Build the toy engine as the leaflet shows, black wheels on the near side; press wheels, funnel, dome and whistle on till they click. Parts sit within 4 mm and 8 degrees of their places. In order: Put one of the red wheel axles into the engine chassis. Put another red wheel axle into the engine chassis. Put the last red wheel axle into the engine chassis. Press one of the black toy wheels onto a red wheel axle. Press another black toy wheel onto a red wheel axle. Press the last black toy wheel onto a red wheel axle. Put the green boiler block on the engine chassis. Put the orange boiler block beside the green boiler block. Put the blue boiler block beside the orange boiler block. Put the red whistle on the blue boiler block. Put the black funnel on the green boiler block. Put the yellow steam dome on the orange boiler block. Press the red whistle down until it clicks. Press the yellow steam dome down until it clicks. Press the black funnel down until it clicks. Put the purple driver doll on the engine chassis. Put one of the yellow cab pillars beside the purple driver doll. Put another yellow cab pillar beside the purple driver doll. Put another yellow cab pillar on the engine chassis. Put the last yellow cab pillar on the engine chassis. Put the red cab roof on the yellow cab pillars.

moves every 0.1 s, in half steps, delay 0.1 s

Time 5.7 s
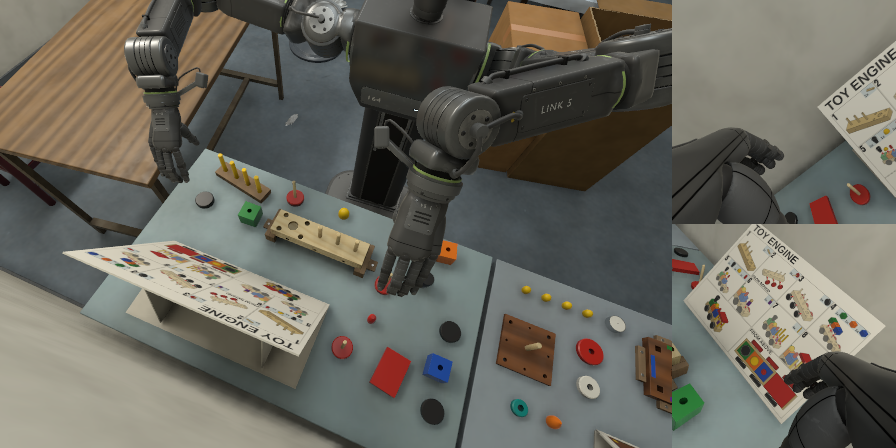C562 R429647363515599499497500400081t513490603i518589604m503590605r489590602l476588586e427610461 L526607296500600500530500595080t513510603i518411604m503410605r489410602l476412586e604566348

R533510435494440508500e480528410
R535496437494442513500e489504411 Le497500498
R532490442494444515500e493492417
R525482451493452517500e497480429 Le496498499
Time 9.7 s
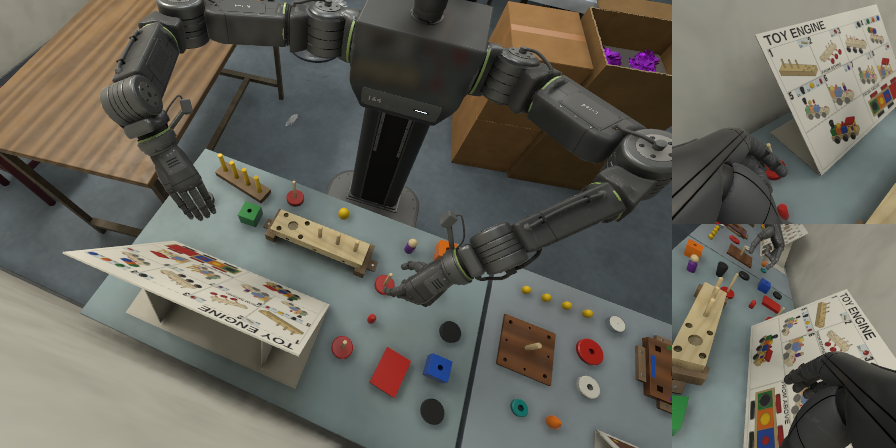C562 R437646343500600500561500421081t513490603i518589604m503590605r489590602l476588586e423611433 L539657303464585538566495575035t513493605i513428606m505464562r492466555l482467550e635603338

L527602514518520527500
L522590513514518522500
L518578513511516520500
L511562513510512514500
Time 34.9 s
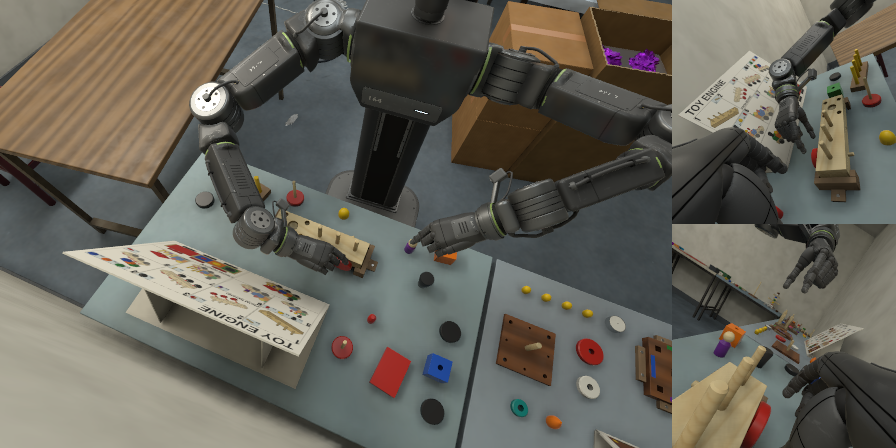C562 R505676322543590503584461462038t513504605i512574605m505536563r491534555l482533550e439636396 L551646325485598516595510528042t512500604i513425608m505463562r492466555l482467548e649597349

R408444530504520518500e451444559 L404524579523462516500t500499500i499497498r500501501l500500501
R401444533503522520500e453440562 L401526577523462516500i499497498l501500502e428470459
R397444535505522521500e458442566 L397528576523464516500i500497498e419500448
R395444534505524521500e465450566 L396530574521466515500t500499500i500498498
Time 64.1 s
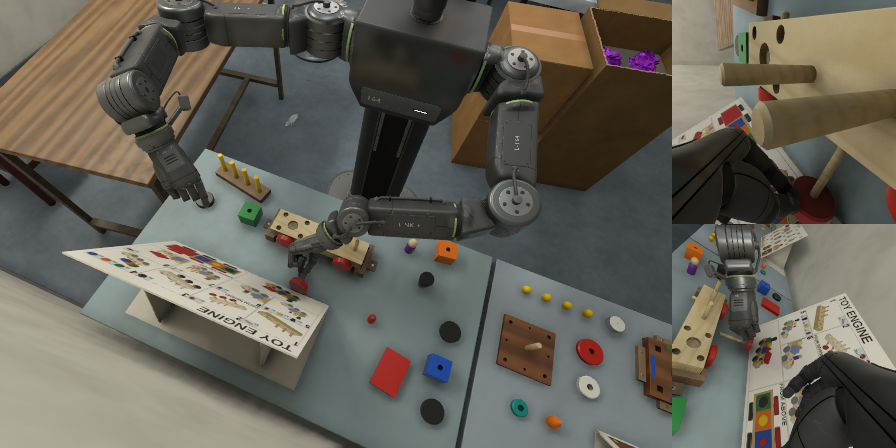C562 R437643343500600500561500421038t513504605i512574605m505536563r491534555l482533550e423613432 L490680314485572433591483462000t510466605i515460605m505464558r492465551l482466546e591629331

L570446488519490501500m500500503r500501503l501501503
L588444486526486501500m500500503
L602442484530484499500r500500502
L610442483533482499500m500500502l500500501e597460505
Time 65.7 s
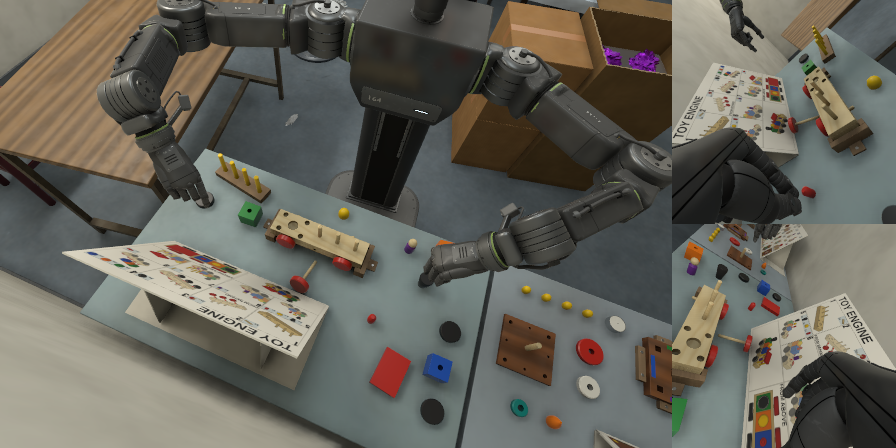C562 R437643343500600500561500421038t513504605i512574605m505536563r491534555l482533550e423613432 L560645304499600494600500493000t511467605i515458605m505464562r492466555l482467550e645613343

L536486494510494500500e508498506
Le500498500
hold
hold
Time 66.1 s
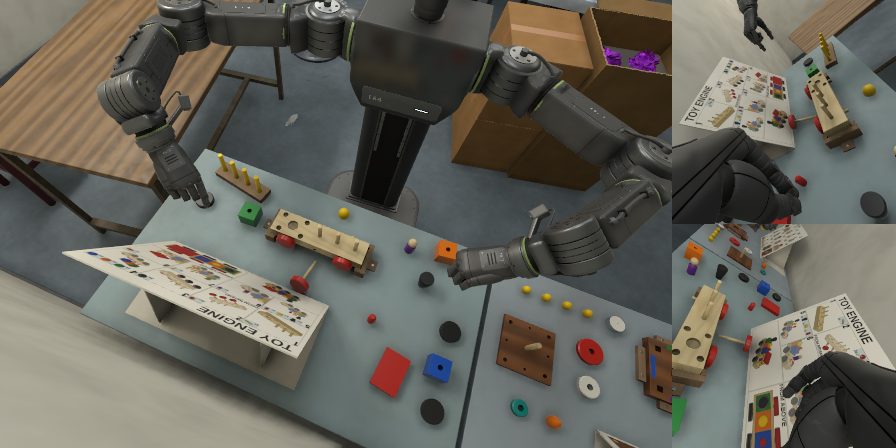C562 R437643343500600500561500421038t513504605i512574605m505536563r491534555l482533550e423613432 L566643303500600500600500496000t511467605i515458605m505464562r492466555l482467550e647613344

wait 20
Lt501496499i500501500
Lm500500499
Lt501495498l500500499
Lt501494498i500503499m500500498r500500499
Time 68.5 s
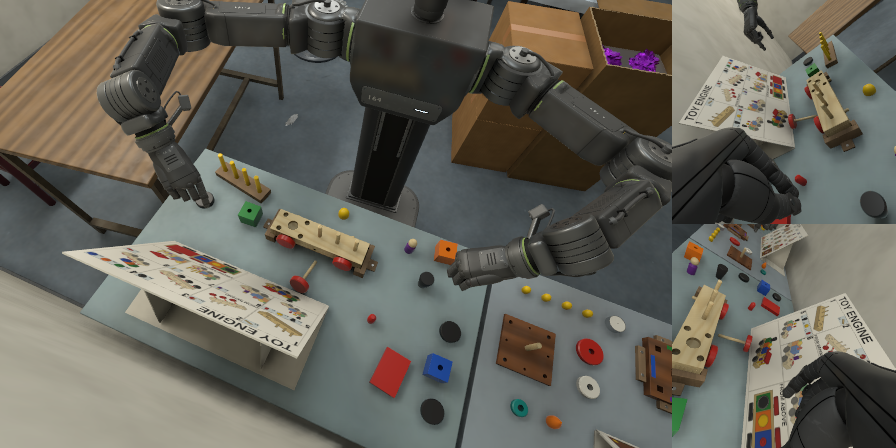C562 R437643343500600500561500421038t513504605i512574605m505536563r491534555l482533550e423613432 L566643302500600500600500496000t511466605i514457606m505464562r492466555l482467550e647613344

Lr500500498l500500498
Lt502494498i501505498m500500498
Rt500499500i500501500 Lt502494498m500500498r500500498l500499498
R515506496498498503500t500498500i500503500 Lm500500498r500499498
R536516484494494505500 Lm500500498
R561528472489488509500t500498500 Lt501495498l500500499
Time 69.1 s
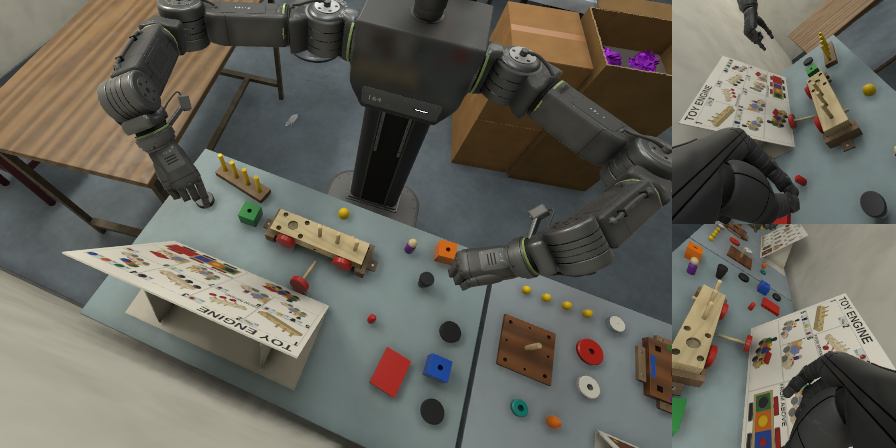C562 R439644342499600499562500421040t513503605i512576605m505536563r491534555l482533550e423613432 L566643303500600500600500496000t511465604i515457605m505464559r492466552l482466547e647613344

R578538462486484512500 Li500504498r500500499
R589544458482482514500
R598548455482482514500 Li501504499
R601550454481482516500 Lt501496499i501504499
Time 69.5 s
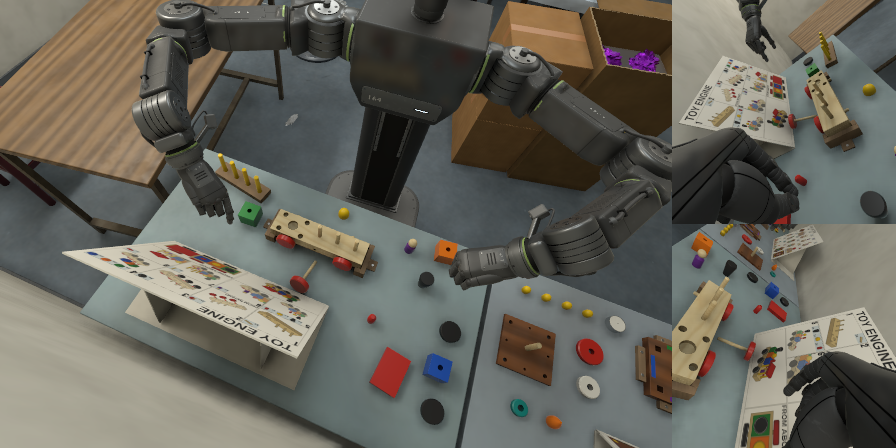C562 R452651335492599491569499428042t513502605i512577605m505536563r491534555l482533550e424615425 L566643302500600500600500496000t511465604i514456605m505464558r492466551l482467546e647613344

R602554452481480516500e513512436
R601554451480480515500e517512434
R601554451480480515500
R596552455482482514500 L500498503
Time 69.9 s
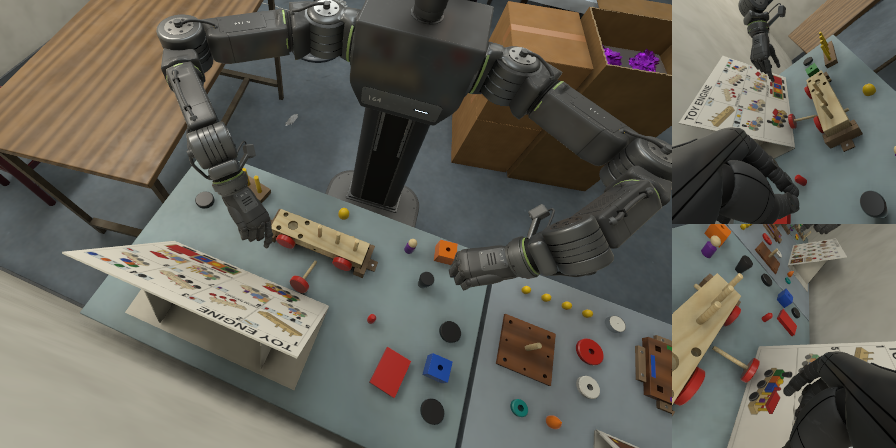C562 R470661325484596478577499437042t513502605i512577605m505536563r491534555l482533550e427618414 L566643302500600500600500496000t511465604i515457605m505464558r492466551l482467546e647613344

R589552458484484513500
R575548463485486511500
R562542468486488510500
R547538475489490509500
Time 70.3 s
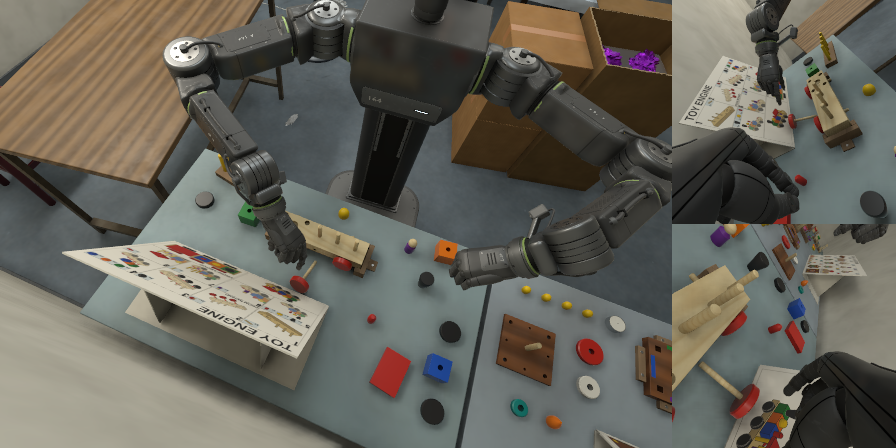C562 R485670317479592467583500445042t513502605i512577605m505536563r491534555l482533550e432622402 L566643302500600500600500496000t511465604i515457605m505464558r492466551l482467546e647613344

R536532481491492506500
R521524488
Li501503499
R503504500
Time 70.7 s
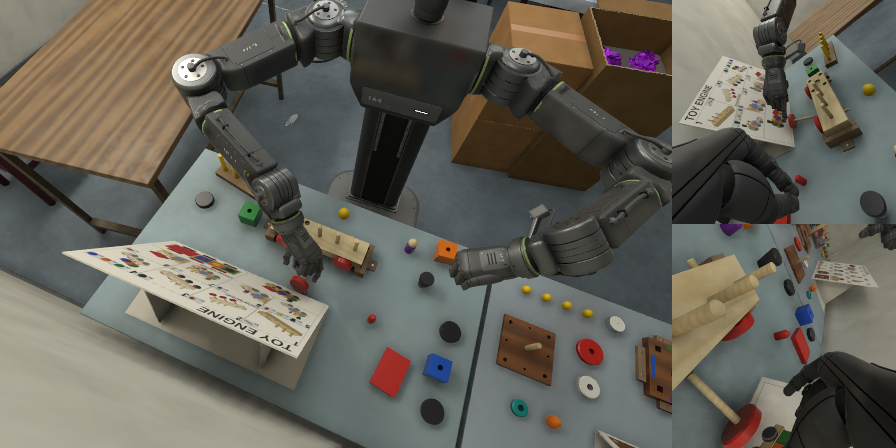C562 R490675313477590462586500449042t513502605i512577605m505536563r491534555l482533550e435625398 L566643302500600500600500496000t511465604i515457605m505464558r492466551l482467546e647613344

Lt501496498
R500500503
Lt501497498
hold
hold
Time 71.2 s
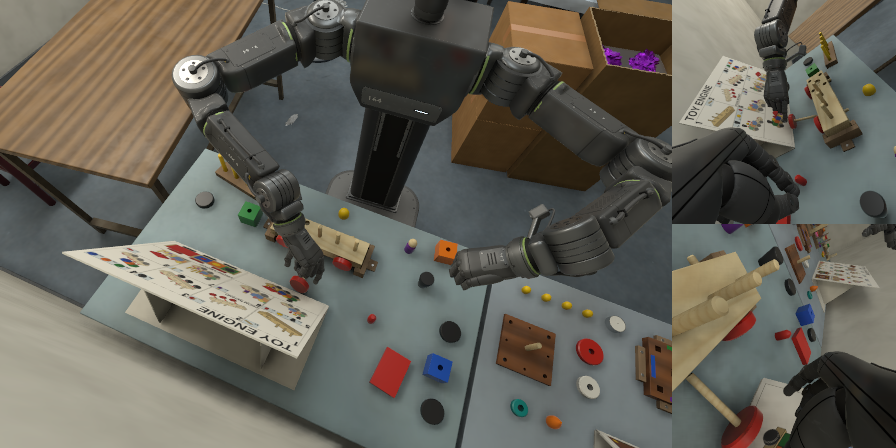C562 R491676313478590462586500449042t513502605i512577605m505536563r491534555l482533550e435625398 L566643303500600500600500496000t511465603i516457605m505464558r492466551l482467546e647613344

R498498503
hold
R498498503
hold
hold
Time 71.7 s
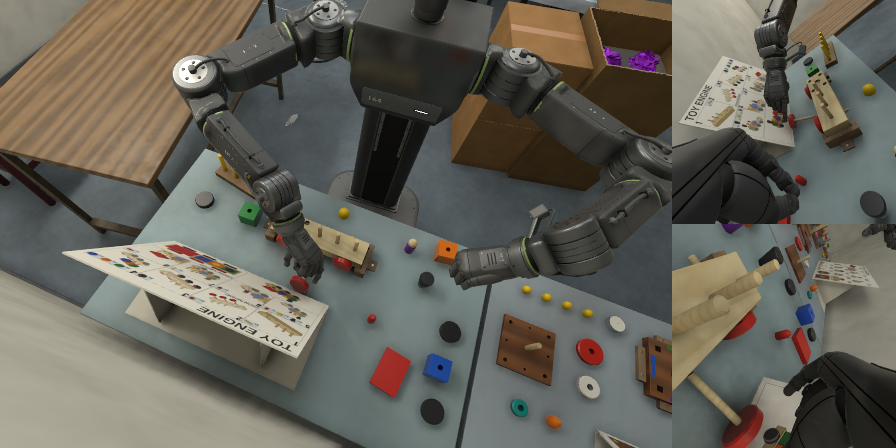C562 R490676313478590462586500449042t513502605i512577605m505536563r491534555l482533550e434625398 L566643303500600500600500496000t511465603i516457605m505464558r492466551l482467546e647613344

R499502502
R498512499
R496524495500498503500 Lt501496499
R496534495
R495536494500498500500e508508489
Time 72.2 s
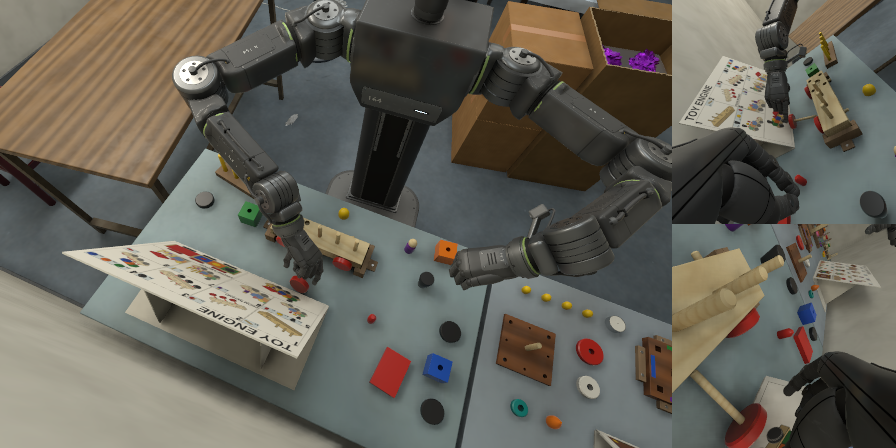C562 R490678312477590462586501449042t513502605i512577605m505536563r491534555l482533550e435627398 L566643303500600500600500496000t511465603i516457605m505464558r492466551l482467546e647613344

R496536495500498500500e507508490
R495534494500498500500e507514493
R496532495e509514491
R496526495e507512493
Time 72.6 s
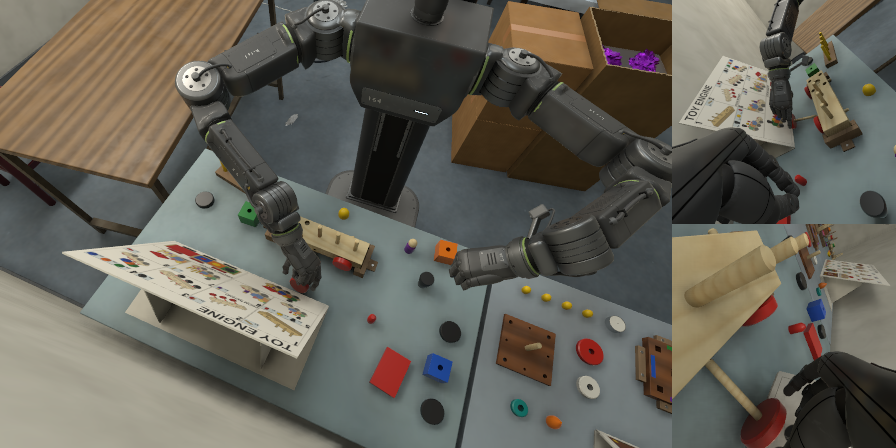C562 R489685311477590462587501450042t513502605i512577605m505536563r491534555l482533550e436629397 L566643302500600500600500496000t511465603i516457605m505464558r492466551l482467546e647613344

hold
R499506502
hold
R500500503t500502500i500497500
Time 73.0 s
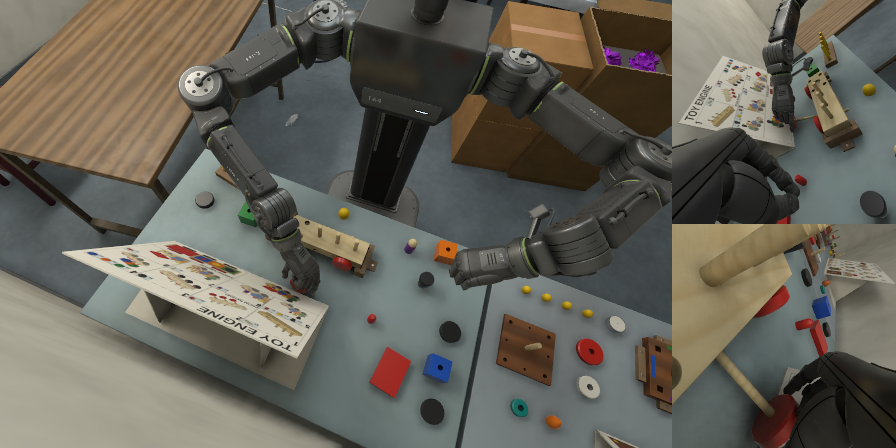C562 R489688310478590462587501450042t513502605i512577605m505536563r491534555l482533550e437629396 L566643302500600500600500496000t511465603i516457605m505464558r492466551l482467546e647613344

Rt500504500i500495500
hold
Rt500503500i500495500
Rt500503500i500495500
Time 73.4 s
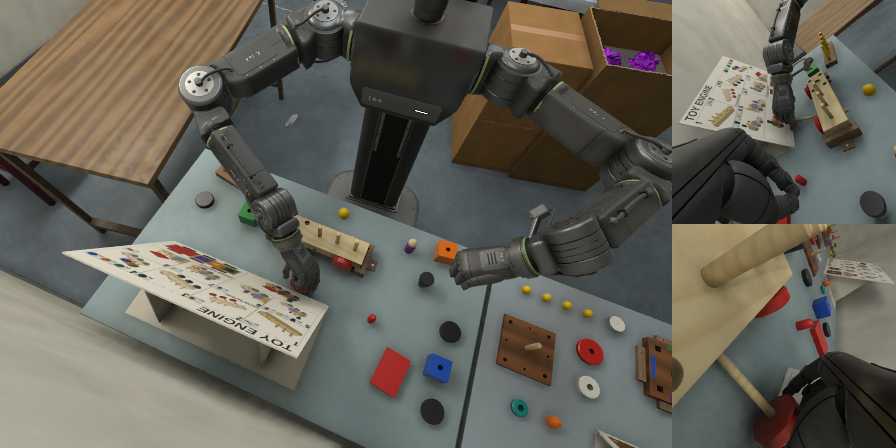C562 R489688310478590462587501450036t513505605i512572605m505536562r491534555l482533550e437630396 L566643303500600500600500496000t511465603i516457605m505464558r492466551l482467546e647613344

Rt500503500i500495500
Rt500503500i500499500
Rt500503500i500501500
Rt500503500
Rt500504500
Rt500504500
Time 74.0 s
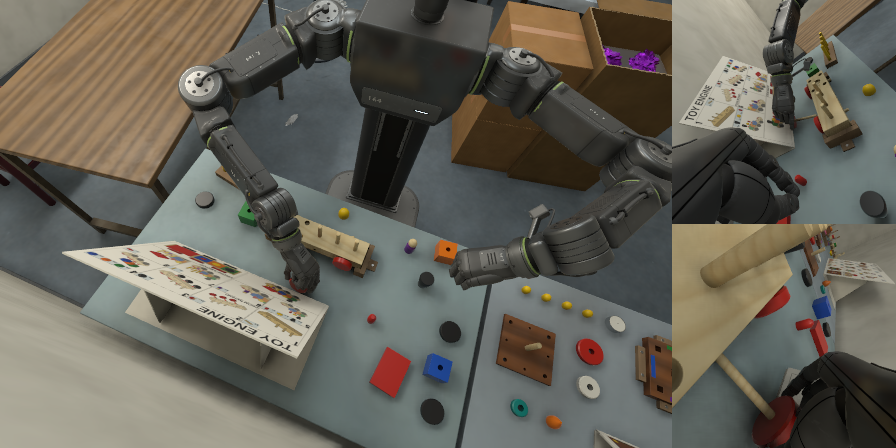C562 R489688310478590462587501450031t513510605i512570605m505536562r491534555l482533550e437630396 L566643303500600500600500496000t511465603i516457605m505464558r492466551l482467546e647613344

Rt500504500
Rt500502500i500497500
Rt501508499i501490499m500500498r500500499l500500499
Rt501515497i502483498m500500497r500500497l501500498
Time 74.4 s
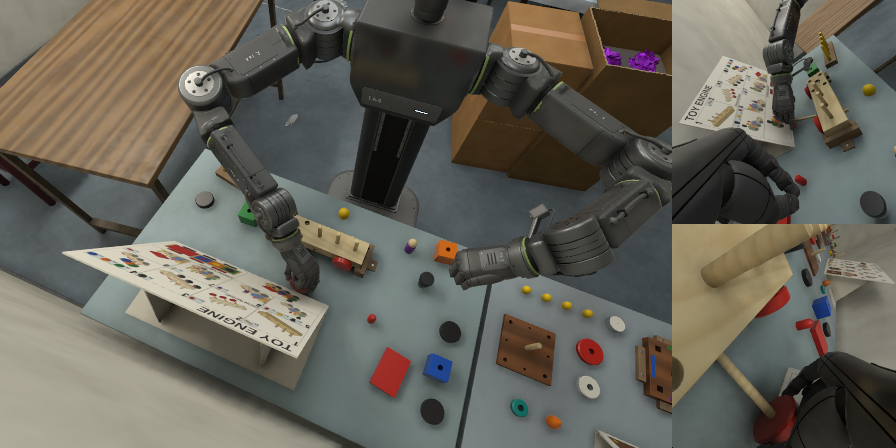C562 R489688310477590462587501450029t513512605i512570605m505536562r491534555l482533550e437630396 L566643303500600500600500496000t511465603i516457605m505464558r492466551l482467546e647613344

Rt501518497i502482498
R500498503t501519496i502481497m500500497l501501498
R500492503t501519496m500500497r500500498l501500498
R499484502r500500498
